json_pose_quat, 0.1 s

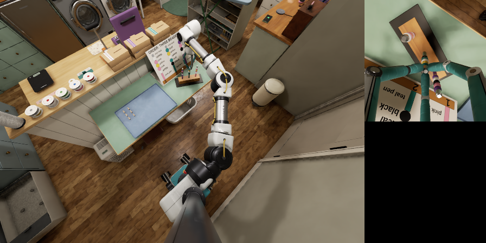R 664 -595 166, 0 1 -100, -3 100 1, 8, tips 0 -10 199, 10 6 199, -9 5 199. Base. Camera 129 -48 951, 27 -23 -93, -66 -75 0
{"arm": {"position": [0.664, -0.595, 0.166], "rotation": [0.001, -0.013, 1.000, 0.004], "gripper": 0.008, "thumb": [0.000, -0.010, 0.199], "index": [0.010, 0.006, 0.199], "middle": [-0.009, 0.005, 0.199]}, "base": [0.000, 0.000, 0.000]}

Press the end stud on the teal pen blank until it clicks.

{"arm": {"position": [0.666, -0.598, 0.166], "gripper": 0.000, "thumb": [0.000, -0.005, 0.198], "index": [0.003, 0.002, 0.196], "middle": [-0.002, 0.001, 0.197]}}
